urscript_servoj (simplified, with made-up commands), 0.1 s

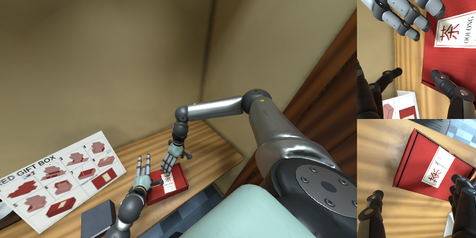R joints 83 52 -103 108 -66 3 36, 445 -212 905, -11 23 -97, -30 92 25, 126, tips 0 -75 145, 23 73 147, 0 72 147, -23 73 147. L joints 14 25 -69 119 21 -59 37, 456 -67 905, 65 -42 -63, -65 13 -75, 55, tips 0 37 145, 23 -102 129, 0 -35 147, -23 -101 131. Torso joints 813. Base. Camera 126 -45 1548, 64 -39 -66, -52 -86 0
right: servoj([1.4460, 0.9097, -1.7974, 1.8864, -1.1561, 0.0501, 0.6288])
right: rq_move(0)
right: set_thumb([0.000, -0.075, 0.145])
right: set_index([0.023, 0.073, 0.147])
right: set_middle([0.000, 0.072, 0.147])
right: set_ring([-0.023, 0.073, 0.147])
left: servoj([0.2505, 0.4397, -1.1971, 2.0686, 0.3641, -1.0257, 0.6386])
left: rq_move(144)
left: set_thumb([0.000, 0.037, 0.145])
left: set_index([0.023, -0.102, 0.129])
left: set_middle([0.000, -0.035, 0.147])
left: set_ring([-0.023, -0.101, 0.131])
set_torso([0.813])
set_base([0.000, 0.000, 0.0000])

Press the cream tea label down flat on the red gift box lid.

right: servoj([1.4121, 0.9812, -1.7781, 1.9786, -1.1297, -0.0368, 0.8237])
right: set_middle([0.000, 0.073, 0.147])
left: servoj([0.2499, 0.4399, -1.1962, 2.0681, 0.3628, -1.0251, 0.6393])
left: set_index([0.023, -0.102, 0.130])
left: set_ring([-0.023, -0.103, 0.128])
